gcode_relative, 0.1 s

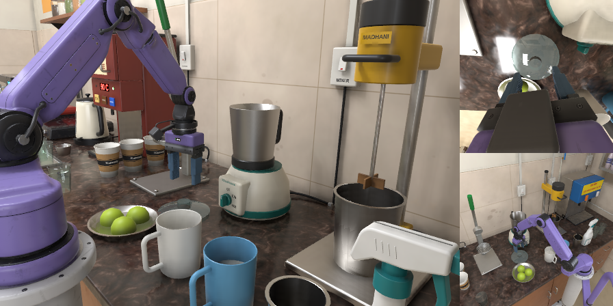R 476 -125 930, 0 0 -100, -50 -87 0, 64. Camera -382 -278 1236, 96 4 -27, 4 -100 1

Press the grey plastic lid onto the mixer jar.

G91 G1 X-0.7 Y1.6 Z-8.2
